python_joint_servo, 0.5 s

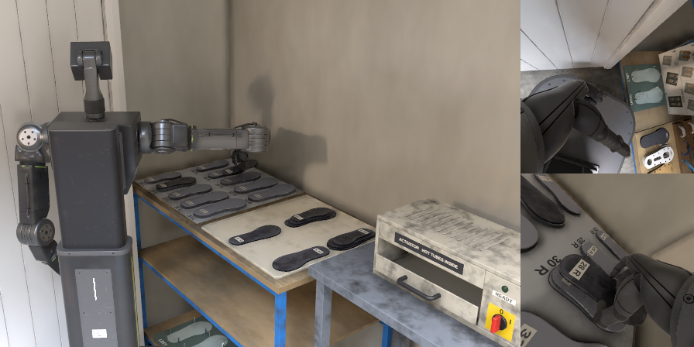R joints 61 82 -74 86 114 -46 -45, 494 -460 904, 2 1 -100, 82 57 2, 30, tips 12 12 92, 13 70 92, 5 38 53, -8 36 47, -19 35 43. L joints -22 3 -25 55 63 -13 30, 155 10 471, -3 -88 -48, -53 -39 75, 81, tips 13 10 103, 18 -89 104, 3 -90 105, -10 -90 102, -24 -88 86. Torso joints 714. Base. Camera -1909 -474 1804, 93 -3 -36, -3 -100 0
right.servo_j([1.066, 1.439, -1.296, 1.492, 1.991, -0.808, -0.790])
right.gripper.move(0.030)
right.move_thumb(0.012, 0.012, 0.092)
right.move_index(0.013, 0.070, 0.092)
right.move_middle(0.005, 0.038, 0.053)
right.move_ring(-0.008, 0.036, 0.047)
right.move_little(-0.019, 0.035, 0.043)
left.servo_j([-0.375, 0.053, -0.437, 0.960, 1.106, -0.232, 0.524])
left.gripper.move(0.081)
left.move_thumb(0.013, 0.010, 0.103)
left.move_index(0.018, -0.089, 0.104)
left.move_middle(0.003, -0.090, 0.105)
left.move_ring(-0.010, -0.090, 0.102)
left.move_little(-0.024, -0.088, 0.086)
torso.move(0.714)
base.move(0.000, 0.000, 0.000)

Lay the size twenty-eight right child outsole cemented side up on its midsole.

right.servo_j([1.125, 1.204, -1.289, 1.366, 1.816, -0.818, -0.613])
right.gripper.move(0.015)
right.move_thumb(0.013, 0.023, 0.089)
right.move_index(0.015, 0.057, 0.089)
right.move_ring(-0.009, 0.036, 0.047)
right.move_little(-0.018, 0.035, 0.043)
left.move_ring(-0.011, -0.090, 0.102)
